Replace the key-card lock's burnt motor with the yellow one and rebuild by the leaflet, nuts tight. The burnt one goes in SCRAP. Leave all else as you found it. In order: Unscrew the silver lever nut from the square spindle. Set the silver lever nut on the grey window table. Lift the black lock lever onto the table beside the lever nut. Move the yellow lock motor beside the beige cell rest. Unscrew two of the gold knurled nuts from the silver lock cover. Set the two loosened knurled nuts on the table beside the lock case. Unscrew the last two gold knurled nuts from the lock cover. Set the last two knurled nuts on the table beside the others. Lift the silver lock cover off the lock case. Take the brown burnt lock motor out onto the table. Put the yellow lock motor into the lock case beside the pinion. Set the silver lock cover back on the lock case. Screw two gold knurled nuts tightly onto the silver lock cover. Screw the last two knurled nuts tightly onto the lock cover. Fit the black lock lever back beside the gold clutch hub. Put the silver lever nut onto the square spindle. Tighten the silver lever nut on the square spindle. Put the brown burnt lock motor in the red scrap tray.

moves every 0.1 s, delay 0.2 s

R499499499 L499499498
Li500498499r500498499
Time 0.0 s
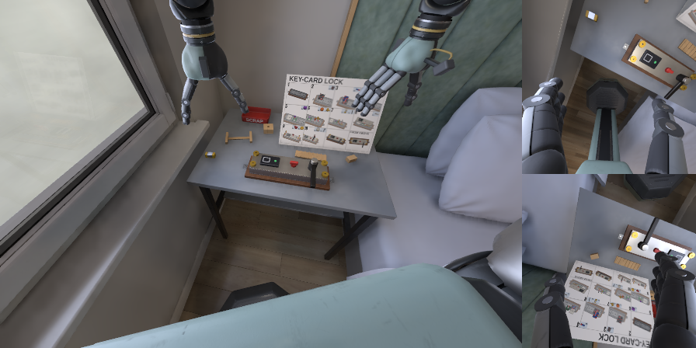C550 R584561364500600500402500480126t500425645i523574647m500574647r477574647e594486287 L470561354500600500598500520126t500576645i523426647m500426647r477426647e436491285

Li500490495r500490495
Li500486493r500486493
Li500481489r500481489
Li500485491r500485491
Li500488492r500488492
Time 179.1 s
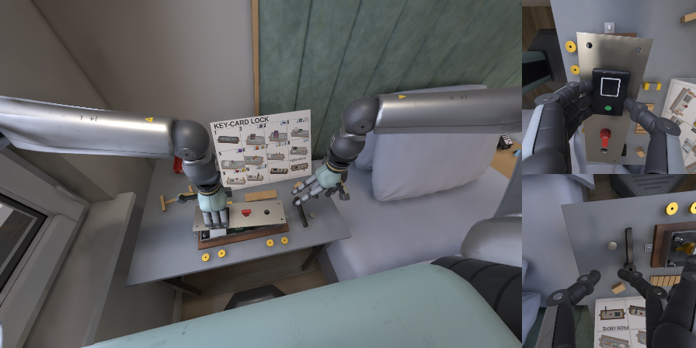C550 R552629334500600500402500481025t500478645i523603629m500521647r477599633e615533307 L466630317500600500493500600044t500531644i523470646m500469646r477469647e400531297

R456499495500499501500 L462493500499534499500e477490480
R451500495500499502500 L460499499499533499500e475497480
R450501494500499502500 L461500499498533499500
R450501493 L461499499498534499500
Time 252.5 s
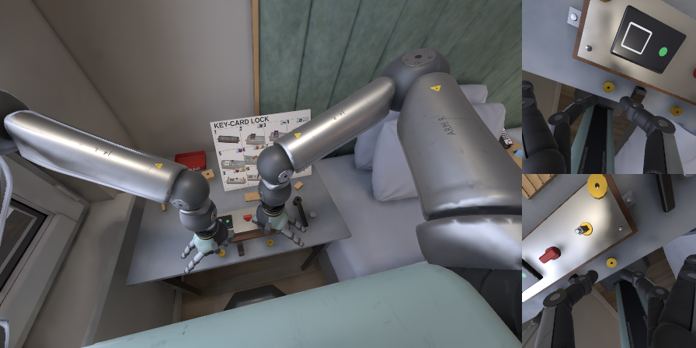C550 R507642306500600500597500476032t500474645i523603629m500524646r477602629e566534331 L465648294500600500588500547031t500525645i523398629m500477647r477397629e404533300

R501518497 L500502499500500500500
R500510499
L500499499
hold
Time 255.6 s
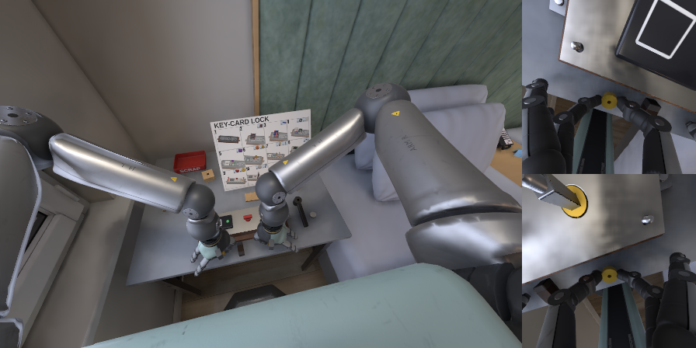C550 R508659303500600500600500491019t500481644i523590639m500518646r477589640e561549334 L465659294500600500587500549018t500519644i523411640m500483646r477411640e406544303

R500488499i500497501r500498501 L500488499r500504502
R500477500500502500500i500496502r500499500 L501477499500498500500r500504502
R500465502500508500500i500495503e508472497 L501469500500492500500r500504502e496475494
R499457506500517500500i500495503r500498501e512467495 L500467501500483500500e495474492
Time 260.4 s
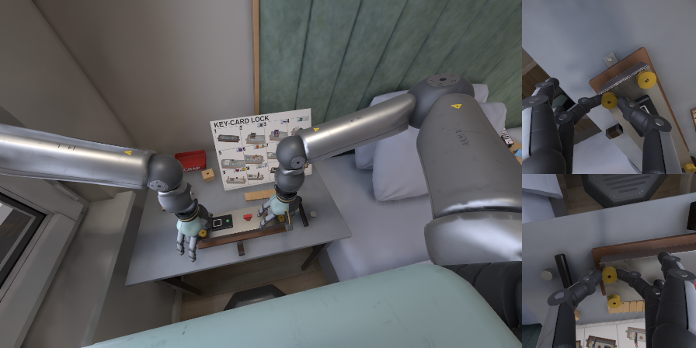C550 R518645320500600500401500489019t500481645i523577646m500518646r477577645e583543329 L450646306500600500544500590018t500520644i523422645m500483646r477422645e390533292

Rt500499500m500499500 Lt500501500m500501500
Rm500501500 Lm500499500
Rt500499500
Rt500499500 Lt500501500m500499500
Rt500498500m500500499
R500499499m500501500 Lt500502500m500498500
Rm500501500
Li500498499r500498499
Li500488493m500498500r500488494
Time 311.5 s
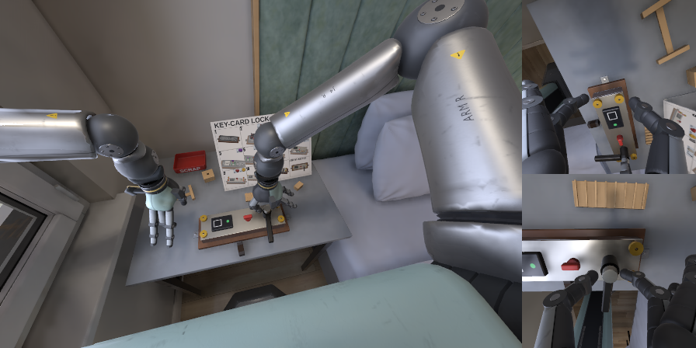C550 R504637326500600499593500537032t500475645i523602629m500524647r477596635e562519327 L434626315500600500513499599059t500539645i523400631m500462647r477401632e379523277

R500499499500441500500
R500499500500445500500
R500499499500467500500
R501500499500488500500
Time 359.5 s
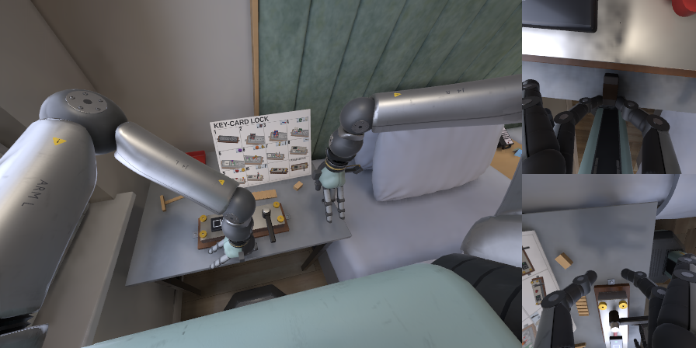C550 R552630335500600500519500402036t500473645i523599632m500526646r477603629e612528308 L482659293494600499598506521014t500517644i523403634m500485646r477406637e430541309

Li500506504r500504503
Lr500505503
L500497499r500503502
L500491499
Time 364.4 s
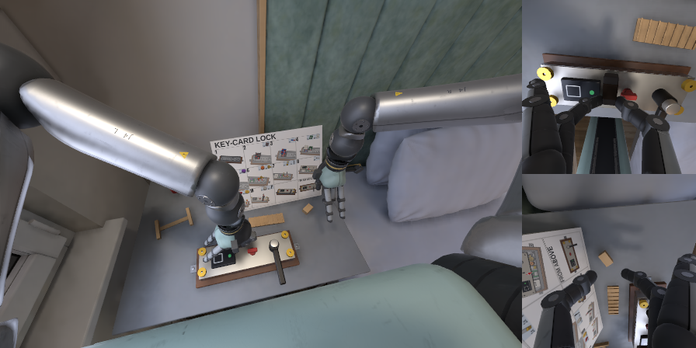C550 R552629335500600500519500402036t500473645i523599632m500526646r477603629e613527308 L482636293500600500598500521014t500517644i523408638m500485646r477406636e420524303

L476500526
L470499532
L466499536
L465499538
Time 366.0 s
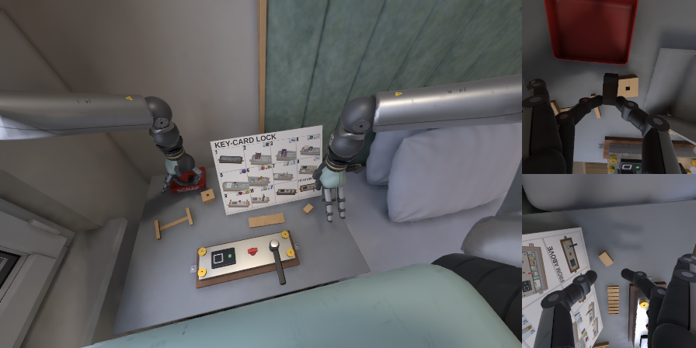C550 R552629335500600500519500402036t500473645i523599632m500526646r477603629e613527307 L429636354500600499598500521014t500517644i523408638m500485646r477406636e396529295

L477500526e513517511
L483501518
L491500508
hold
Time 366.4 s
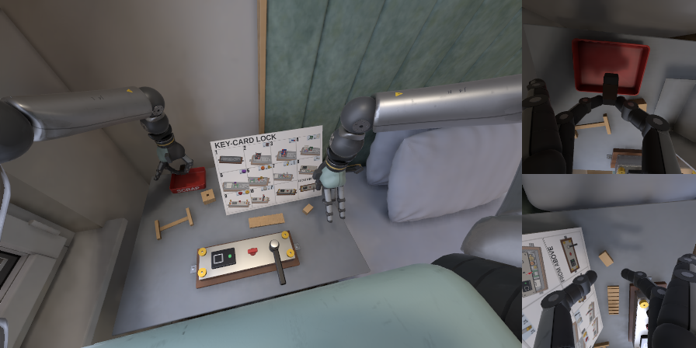C550 R552629335500600500519500402036t500473645i523599632m500526646r477603629e613527307 L418636368501600499598500521014t500517644i523408638m500485646r477406636e401537299

hold
hold
hold
L500500499
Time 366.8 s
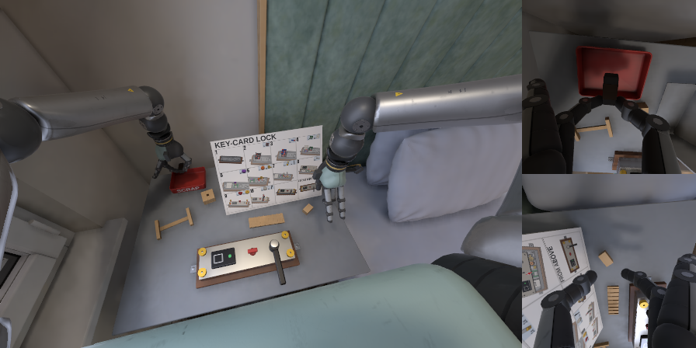C550 R552629335500600500519500402036t500473645i523599632m500526646r477603629e613527307 L416636370500600500598500521014t500517644i523408638m500485646r477406636e402538300

hold
hold
L500499498
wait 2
L501511499
L502524500
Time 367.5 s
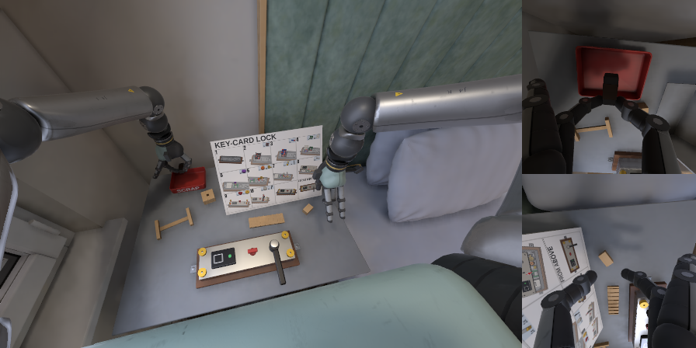C550 R552629335500600500519500402036t500473645i523599632m500526646r477603629e613527307 L417637369500600500598500521014t500517644i523408638m500485646r477406636e402538300

L502534501
L502536502
L501530500
L500522499
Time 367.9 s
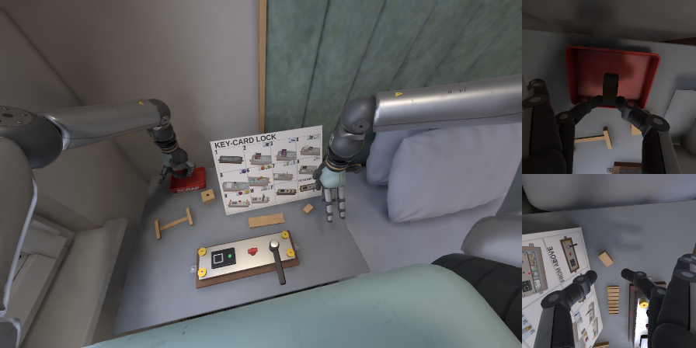C550 R552629335500600500519500402036t500473645i523599632m500526646r477603629e613527307 L417648370500600499598500521014t500517644i523408638m500485646r477406636e404543302

L500514498
L499509498
L499504499
hold
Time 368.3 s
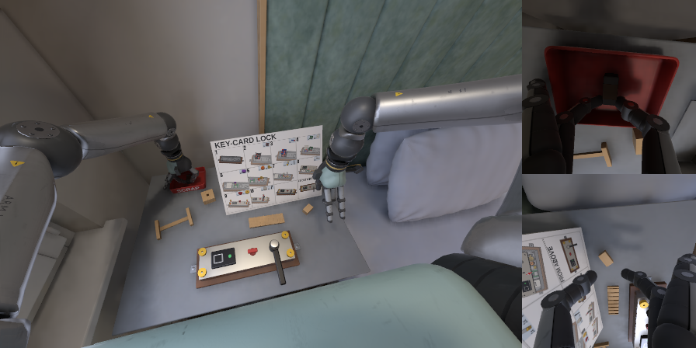C550 R552629335500600500519500402036t500473645i523599632m500526646r477603629e613527307 L418657370500600500598500521014t500517644i523408638m500485646r477406636e406551303

hold
hold
Lt500508500i500497498m500496499r500497497
Lt500507499
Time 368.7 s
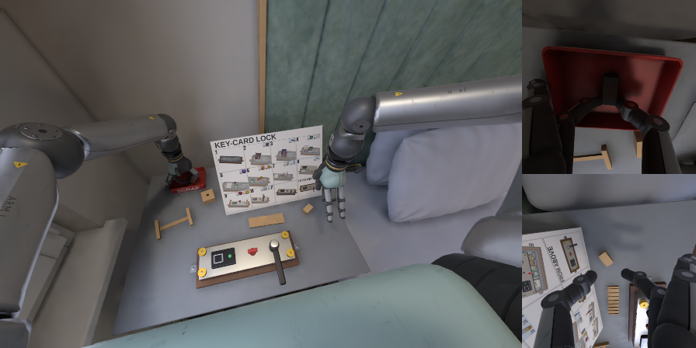C550 R552629335500600500519500402036t500473645i523599632m500526646r477603629e613527307 L418658370500600500598500521014t500517644i523408638m500485646r477406636e406551303

Li500497498
Lt500506499i500497497m500494500r500497497
Lt500503501i500497497m500496501r500497497
Lt500501502i500497497m500498502
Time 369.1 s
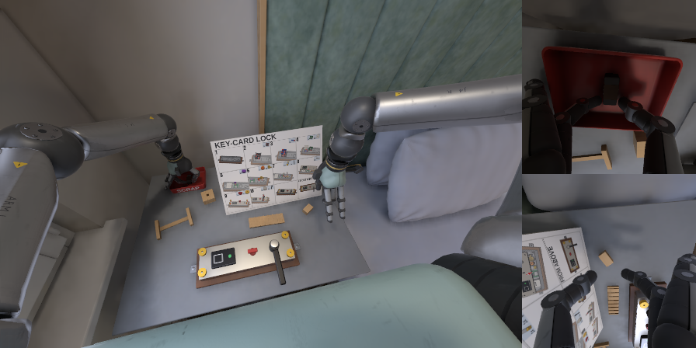C550 R552629335500600500519500402036t500473645i523599632m500526646r477603629e613527307 L418658370500600500598500521024t500523643i523405636m500482645r477407637e406551303

Li500493494r500497498
Lt500499501i500493494
hold
Lr500497498
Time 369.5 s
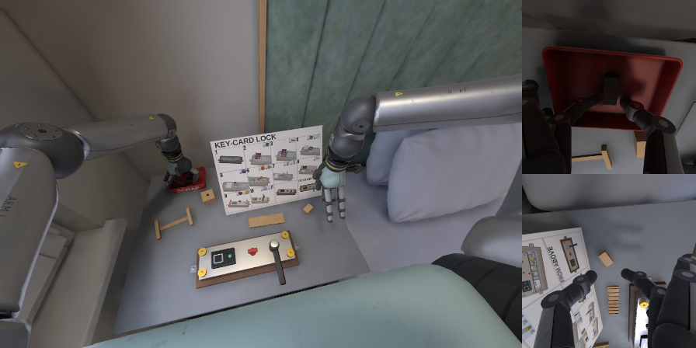C550 R552629335500600500519500402036t500473645i523599632m500526646r477603629e613527307 L418658370500600500598500521029t500525645i523400631m500478646r477407637e406551303

Lr500497497
hold
L500498498r500497497
L500490498r500497497
L499480499r500497497
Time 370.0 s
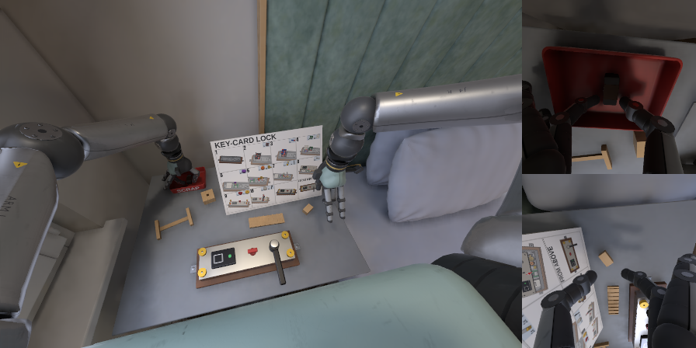C550 R552629335500600500519500402036t500473645i523599632m500526646r477603629e613527307 L418658370500600500598500521028t500525645i523397628m500479647r477406636e406551303

L499470499
L500462498r500497497
L500455498
L500454499r500497498
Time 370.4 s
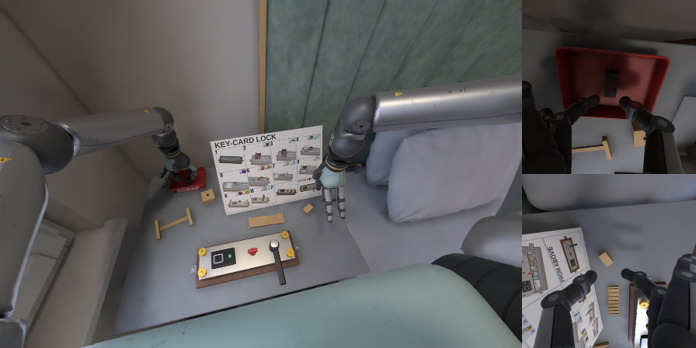C550 R552629335500600500519500402036t500473645i523599632m500526646r477603629e613527307 L418650370500600500598500521028t500525645i523397628m500479647r477408638e405546302

L500455499
L500461499
L500477498r500497498
Lr500497497
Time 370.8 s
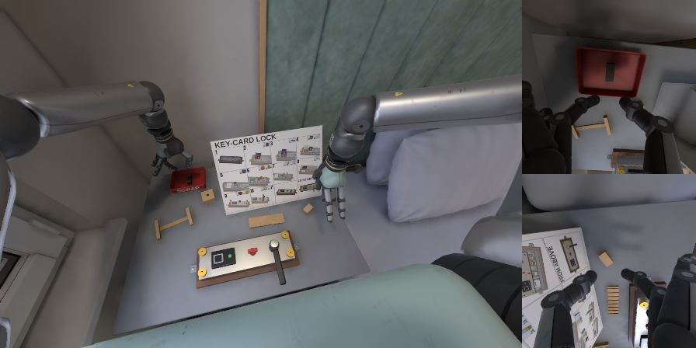C550 R552629335500600500519500402036t500473645i523599632m500526646r477603629e613527307 L418631370500600500598500521028t500525645i523397628m500479647r477407637e403535300

hold
Lr500497497
Lr500497497
Lr500497497
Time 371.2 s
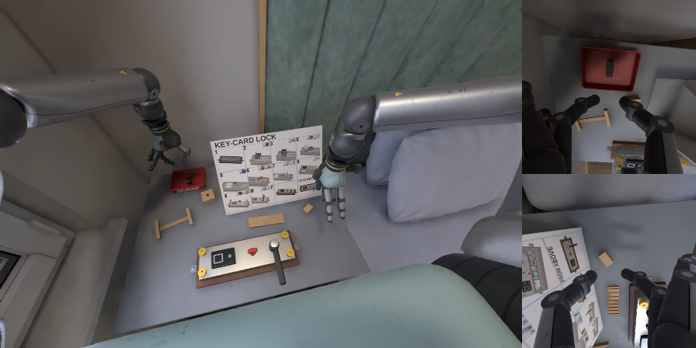C550 R552629335500600500519500402036t500473645i523599632m500526646r477603629e613527307 L418625370500600500598500521028t500525645i523397628m500479647r477406637e403531299

hold
Lr500497498
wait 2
Lr500497497
Lr500497497
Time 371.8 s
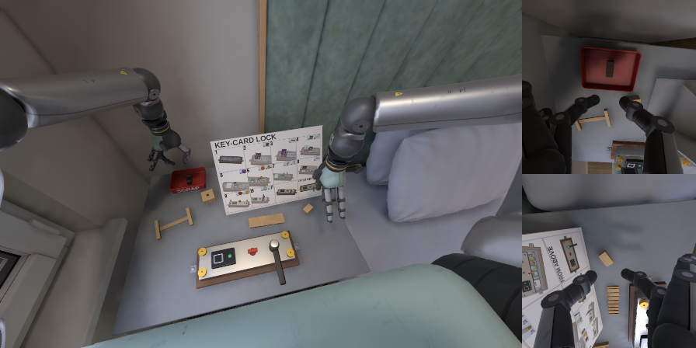C550 R552629335500600500519500402036t500473645i523599632m500526646r477603629e613527307 L418625370500600500598500521028t500525645i523397628m500479647r477406637e403531299

hold
Lr500497497
Lr500497497
hold
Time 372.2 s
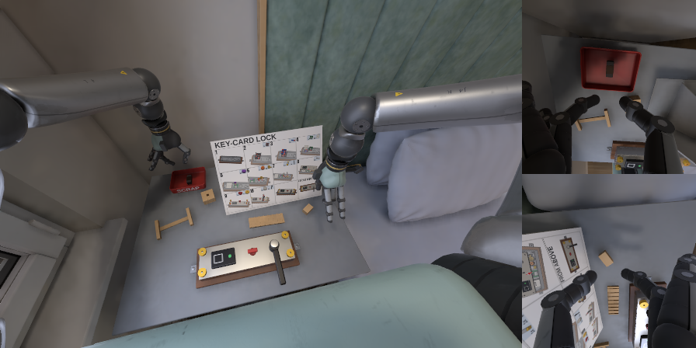C550 R552629335500600500519500402036t500473645i523599632m500526646r477603629e613527307 L418625370500600500598500521028t500525645i523397628m500479647r477407637e403531299

Lr500497498
hold
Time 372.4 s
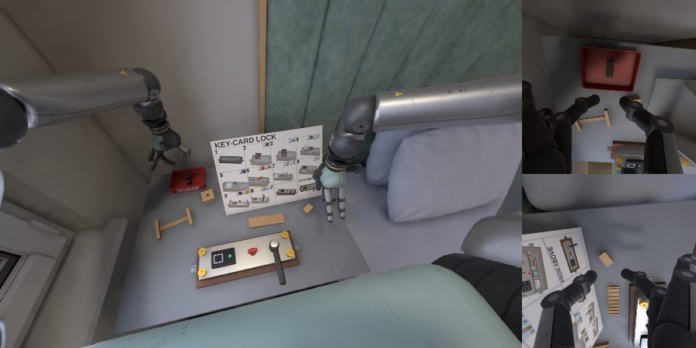C550 R552629335500600500519500402036t500473645i523599632m500526646r477603629e613527307 L418625370500600500598500521028t500525645i523397628m500479647r477407637e403531299

hold
Lr500497497
Lr500497497
hold
Lr500497497
Lr500497497
hold
Lr500497498
hold
hold
Lr500497497
Lr500497497
hold
Lr500497497
Lr500497497
hold
Lr500497498
hold
hold
Lr500497497
Lr500497497
hold
Lr500497497
Lr500497497
hold
Lr500497497
hold
Lr500497498
hold
hold
Lr500497498
Lr500497497
hold
Lr500497497
Lr500497497
Lr500497497
hold
Lr500497498
hold
hold
Lr500497498
Lr500497497
hold
Lr500497497
Lr500497497
Lr500497497
hold
Lr500497497
hold
Lr500497498
hold
hold
Lr500497498
Lr500497497
hold
Lr500497497
Lr500497497
Lr500497497
hold
Lr500497498
hold
hold
Lr500497497
Lr500497497
hold
Lr500497497
Lr500497497
hold
Lr500497498
hold
hold
Lr500497497
Lr500497497
hold
Lr500497497
Lr500497497
hold
Lr500497497
hold
Lr500497498
hold
hold
Lr500497498
Lr500497497
hold
Lr500497497
Lr500497497
Lr500497497
hold
Lr500497498
hold
hold
Lr500497498
Lr500497497
hold
Lr500497497
Lr500497497
Lr500497497
hold
Lr500497497
hold
Lr500497498
hold
hold
Lr500497498
Lr500497497
hold
Lr500497497
Lr500497497
Lr500497497
hold
Lr500497498
hold
hold
Lr500497497
Lr500497497
hold
Lr500497497
Lr500497497
hold
Lr500497498
hold
hold
Lr500497497
Lr500497497
hold
Lr500497497
Lr500497497
hold
Lr500497498
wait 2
Lr500497497
Lr500497497
hold
Lr500497497
done
